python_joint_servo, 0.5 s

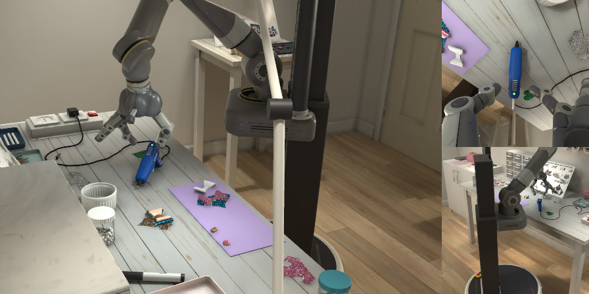R joints -11 42 61 98 -69 97 64, 366 378 868, -5 -27 -96, 99 -16 0, 56, tips 0 -41 175, 30 125 156, 0 38 178, -30 125 157. Torso joints 613. Base. Camera 74 1805 1478, 5 -92 -39, -100 -8 4
arm.servo_j([-0.198, 0.732, 1.072, 1.716, -1.198, 1.693, 1.119])
arm.gripper.move(0.056)
arm.move_thumb(0.000, -0.041, 0.175)
arm.move_index(0.030, 0.125, 0.156)
arm.move_middle(0.000, 0.038, 0.178)
arm.move_ring(-0.030, 0.125, 0.157)
torso.move(0.613)
base.move(0.000, 0.000, 0.000)

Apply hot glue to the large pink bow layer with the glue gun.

arm.servo_j([-0.183, 0.758, 1.068, 1.765, -1.206, 1.632, 1.175])
arm.gripper.move(0.050)
arm.move_thumb(0.000, -0.038, 0.175)
arm.move_index(0.030, 0.125, 0.157)
arm.move_middle(0.000, 0.034, 0.178)
arm.move_ring(-0.030, 0.124, 0.157)
